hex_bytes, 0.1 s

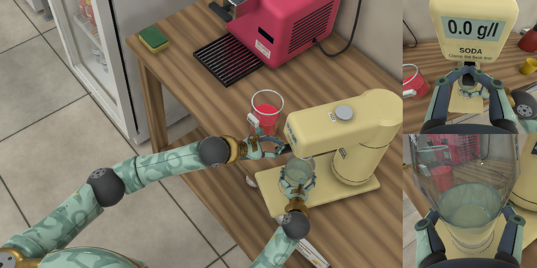R 244 1092 613, 17 23 96, 98 0 -18, 67, tips 0 -39 97, 0 39 97. L 176 926 593, 91 31 28, 30 0 -96, 0, tips 0 3 96, 0 -5 96. Camera 1179, -1 83 56, 100 1 0

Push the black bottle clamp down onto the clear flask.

80080080080080080065580081D7F68007EC7F67CE7F880A800800800FFF800800800800800800
